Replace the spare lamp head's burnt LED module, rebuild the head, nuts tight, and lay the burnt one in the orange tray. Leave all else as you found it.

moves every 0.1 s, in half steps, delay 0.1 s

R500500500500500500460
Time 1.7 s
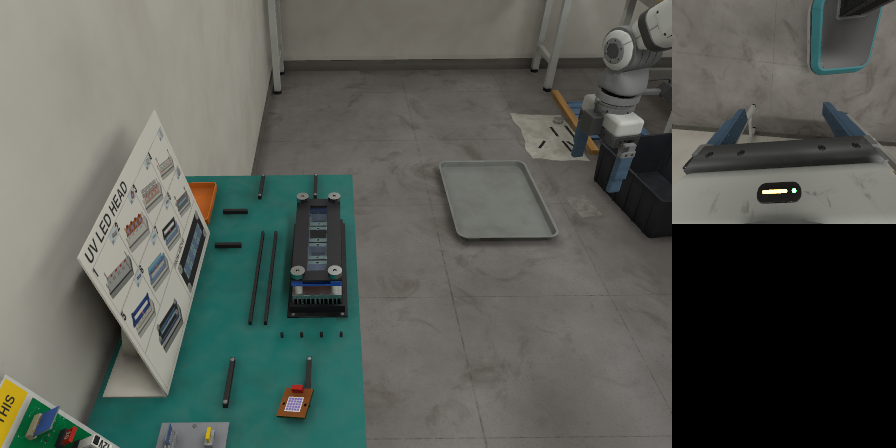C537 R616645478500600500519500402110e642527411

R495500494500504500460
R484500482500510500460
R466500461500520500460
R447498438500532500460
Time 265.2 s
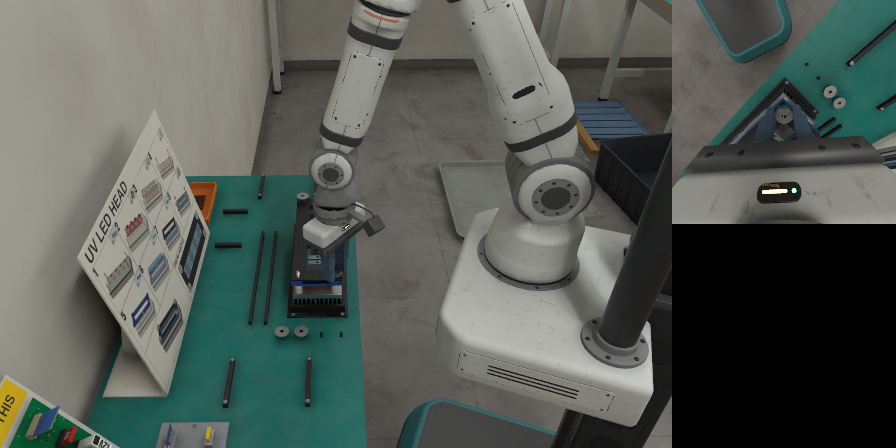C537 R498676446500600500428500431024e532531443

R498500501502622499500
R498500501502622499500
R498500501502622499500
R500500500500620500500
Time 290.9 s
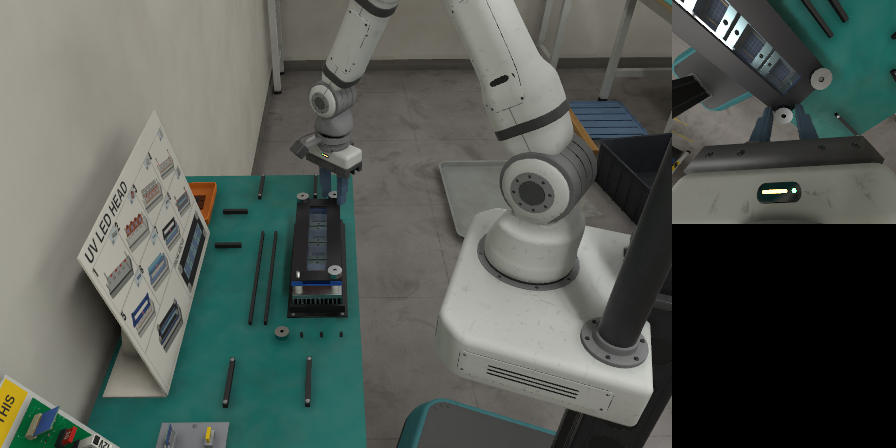C537 R498676503500600500419500558032e534537474

R500500500500376500500
R500498497500376500500
R500498500500378500500
R500500500500378500500
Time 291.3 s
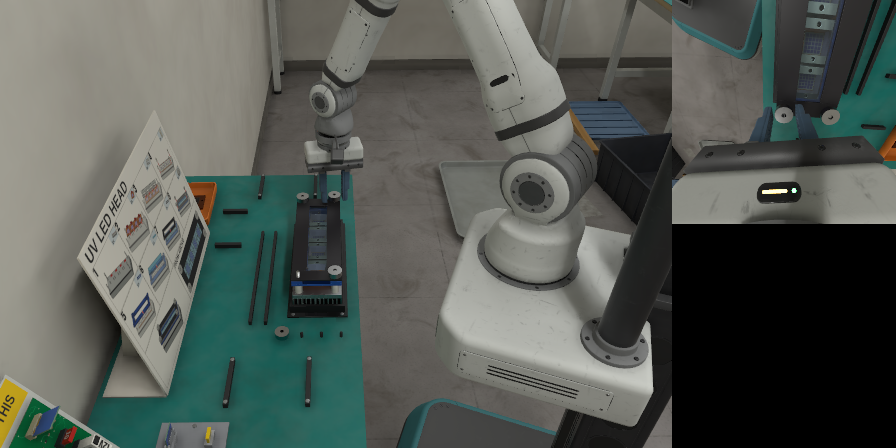C537 R498676503500600500404500472032e534537474

R500500500500378500500
R500500500500378500500
R500500500500376500500
R500500500500376500500
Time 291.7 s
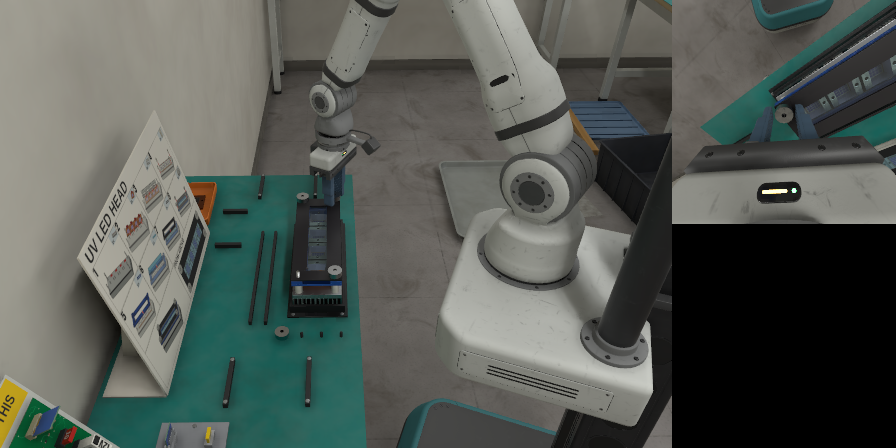C537 R498676503500600500451500413032e534537474

R500500500500378500500
R502500499500378500500
R502500499500378500500
R500498500500378500500
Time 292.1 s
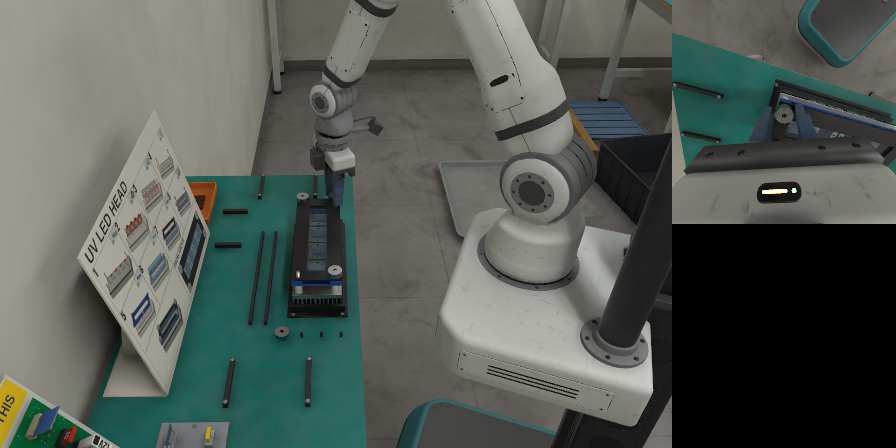C537 R498676503500600500548500412032e534537474

R500498500500378500500
R500500500500376500500
R500500500500376500500
R500500500500380500500
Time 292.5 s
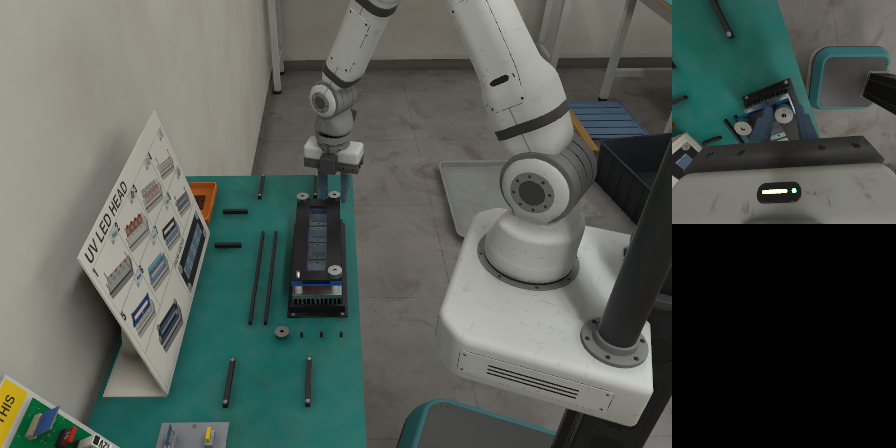C537 R498676503500600500596500472032e534537474

R501500502500394500500
R501500502500414500500
R500500500500450500500
hold
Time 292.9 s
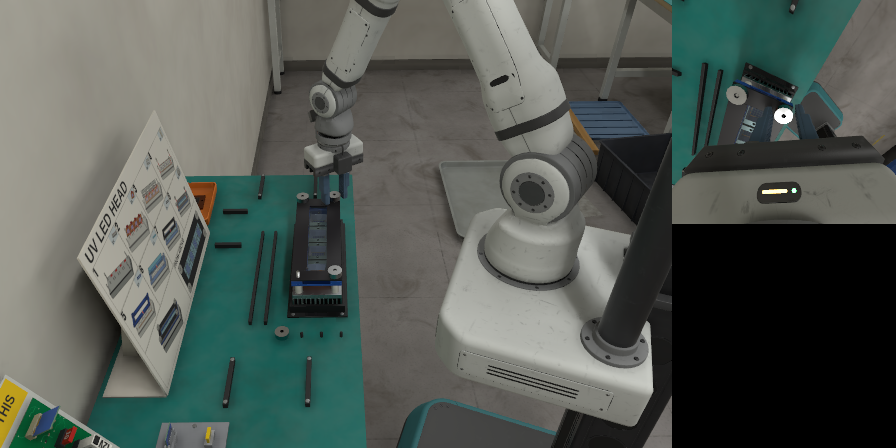C537 R498676503500600500583500556032e534537474

hold
hold
R500498500500516500468
R500498500500538500500
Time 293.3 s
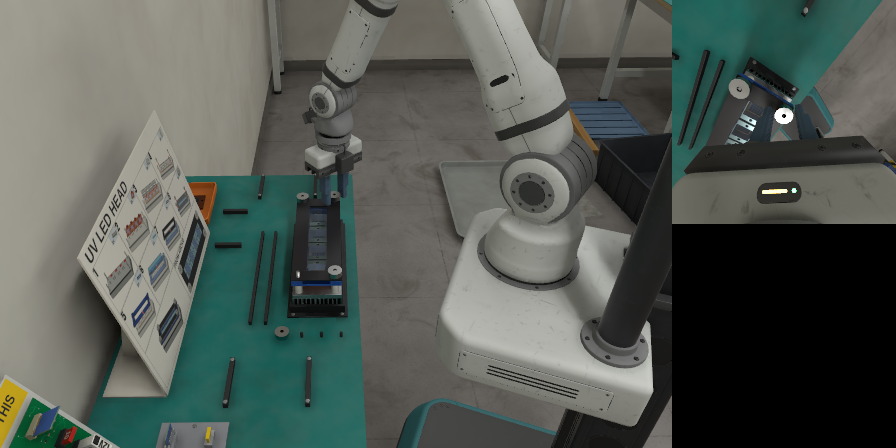C537 R498676503500600500578500563032e534537474

R500500500500574500500
R500500500500604500500
R500500500500620500500
R500500500500622500500
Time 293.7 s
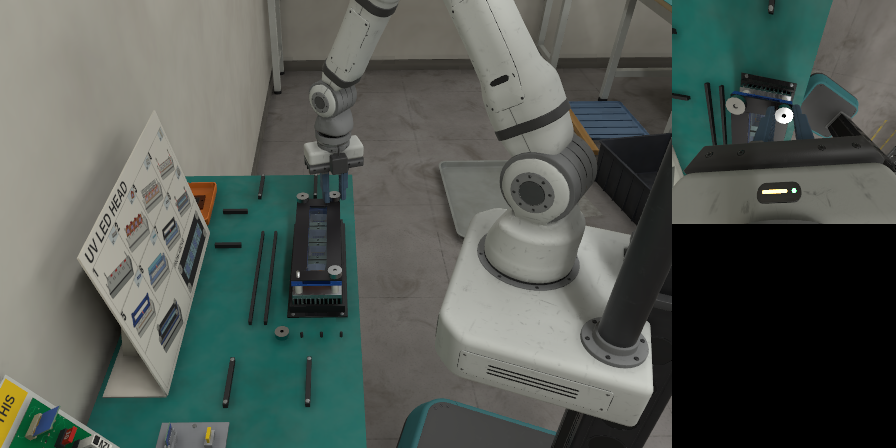C537 R498676503500600500598500518024e534537474

R500500500500622500500
R500500500500624500500
R500500500500624500500
R500500500500622500500
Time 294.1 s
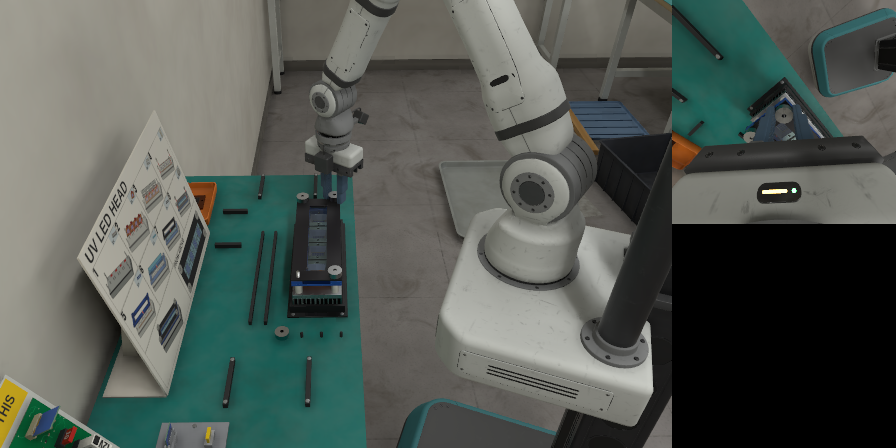C537 R498676503500600500575500434024e534537474

R500500500500622500500
R500500500500624500500
R500500500500624500500
R500500500500622500500
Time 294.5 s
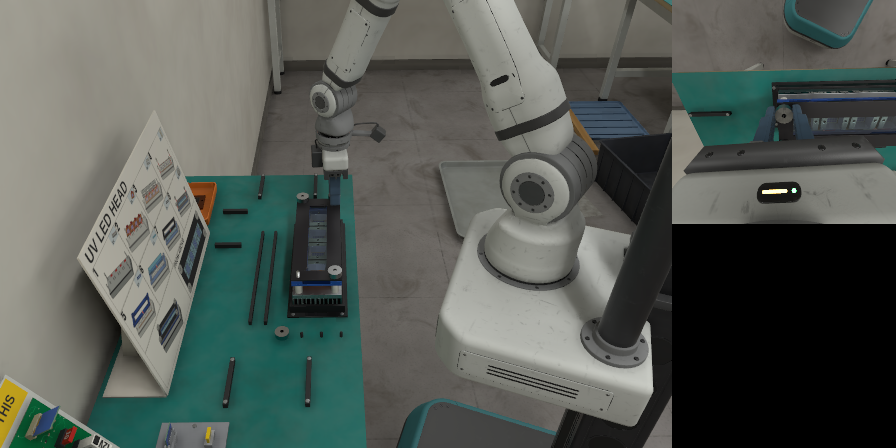C537 R498676503500600500496500400024e534537474

R500500500500622500500
R500500500500622500500
R500500500500622500500
R500500500499624498500
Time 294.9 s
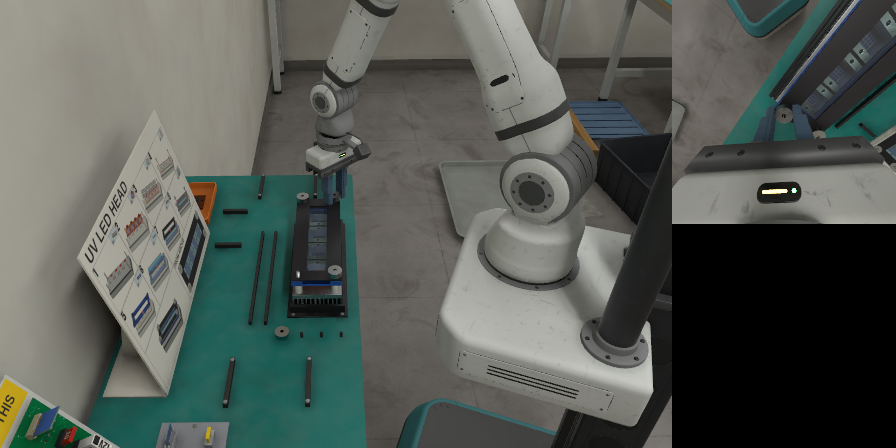C537 R498676503499600500419500441024e534537474

R501500502499624498500
R501500502500622500500
R501500502502622499500
R501500502502622499500
